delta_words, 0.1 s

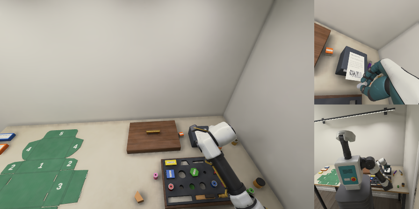R 270 569 390, 6 100 -1, 37 -1 93, 3, tips 16 36 124, 23 54 125, 6 54 125, -10 43 56, -22 42 51. Base. Camera 706, 0 63 77, 100 0 0

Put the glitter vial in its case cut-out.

R left 18 down 2 near 57 cw 10 tipright 1 close 3t500512496i499495498m499493497r500500500l501500500 B500500500
